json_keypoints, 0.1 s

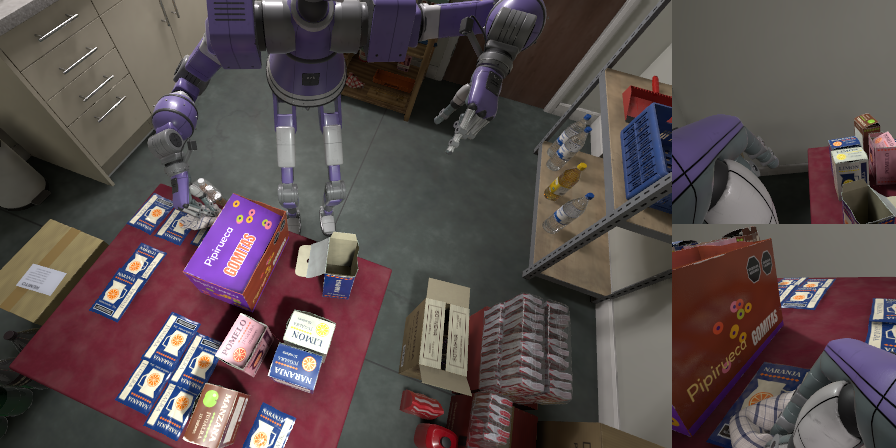R 382 -323 21, 22 60 -77, 94 -34 0, 0, tips 16 36 126, 17 50 125, 6 45 63, -11 43 55. L 460 245 391, 15 -46 -87, -96 14 -24, 72, tips 15 12 123, 15 -105 124, 7 -44 74, -10 -40 66. Base. Camera 930 -70 877, -49 11 -87, 12 99 7
{"right": {"points": [355.4, -395.3, 113.2, 372.2, -319.4, 21.2, 391.0, -326.2, 21.2], "thumb": [15.5, 35.6, 125.6], "index": [16.7, 50.2, 125.3], "middle": [6.1, 44.8, 63.1], "ring": [-10.8, 42.9, 55.5]}, "left": {"points": [442.3, 300.2, 496.4, 416.0, 251.4, 380.5, 504.3, 238.2, 402.5], "thumb": [15.1, 12.3, 123.0], "index": [15.1, -105.5, 123.7], "middle": [6.6, -43.9, 74.1], "ring": [-9.9, -40.1, 66.4]}, "base": [0.0, 0.0, 0.000]}

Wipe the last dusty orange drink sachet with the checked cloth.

{"right": {"points": [355.2, -394.7, 110.9, 372.1, -319.0, 18.8, 390.9, -325.8, 18.8], "thumb": [17.2, 57.6, 117.5], "index": [20.7, 31.0, 117.3], "middle": [6.1, 44.9, 63.1], "ring": [-10.8, 42.9, 55.4]}, "left": {"points": [442.5, 299.9, 496.4, 416.2, 251.1, 380.5, 504.3, 237.9, 402.4], "thumb": [15.0, 12.0, 123.1], "index": [15.5, -105.7, 124.2], "middle": [6.6, -43.9, 74.0], "ring": [-10.1, -40.2, 66.2]}, "base": [0.1, 0.2, 0.000]}
